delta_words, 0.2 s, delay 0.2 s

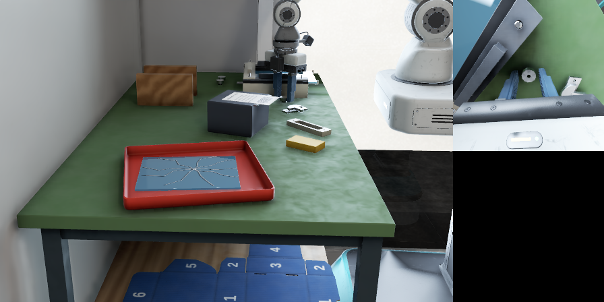R 160 385 1494, 0 100 0, 70 0 -71, 35. Base. Camera 402, 0 34 94, 100 0 0

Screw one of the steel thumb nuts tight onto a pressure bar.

R down 1 tipaway 0 close 18 B500500500
